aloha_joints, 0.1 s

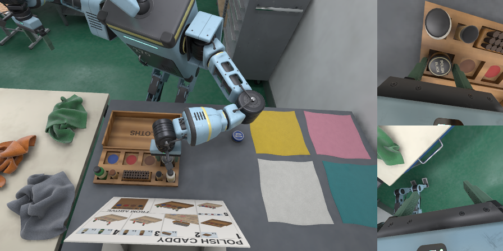R joints -56 83 110 124 104 -110 30, 323 -468 204, 0 0 -100, 0 -100 0, 110. L joints 108 58 -82 107 82 -89 73, 498 308 36, 0 0 -100, 42 -91 0, 62. Torso joints 360. Base. Camera 752 496 770, -50 -21 -84, -45 89 4
[1.877, 1.006, -1.426, 1.859, 1.438, -1.561, 1.282, 0.57, -0.979, 1.451, 1.927, 2.171, 1.810, -1.916, 0.522, 1.00, 0.360, 0.000, 0.000, 0.000]

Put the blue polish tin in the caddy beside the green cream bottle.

[1.891, 1.011, -1.414, 1.867, 1.452, -1.582, 1.283, 0.57, -0.979, 1.451, 1.927, 2.172, 1.810, -1.916, 0.522, 1.00, 0.360, 0.000, 0.000, 0.000]
